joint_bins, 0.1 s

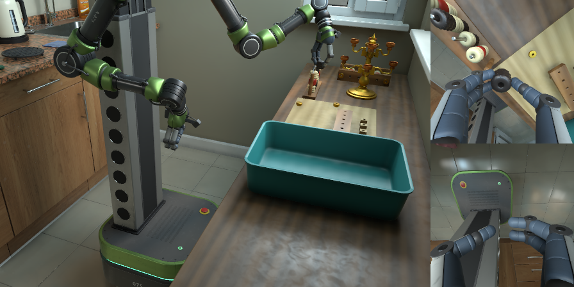R joints -4 -46 130 40 -91 91, 142 -146 743, -13 -1 -99, 6 -100 1, 19, tips 0 -19 130, 12 18 131, -12 17 130. L joints 36 27 95 42 -109 119, 548 476 938, 0 0 -100, 72 -69 0, 26, tips 0 22 145, 12 -21 147, -12 -21 146. Torso joints 583. Base. Camera 680 -1215 1376, -30 83 -46, 94 35 3

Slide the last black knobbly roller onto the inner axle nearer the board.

128 128 128 128 128 128 39 128 128 128 128 128 128 128 128 128 136 132 122 127 131 129 23 128 128 128 128 128 128 128 128 128 128 128 128 128
